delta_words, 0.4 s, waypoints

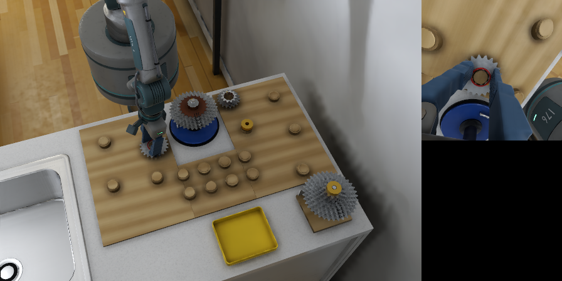R -191 1124 735, -17 99 2, -52 -11 85, 37. Base. Camera 1160, 0 84 55, 100 0 0

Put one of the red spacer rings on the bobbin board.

R right 0 tipaway 0 open 15 B500500500
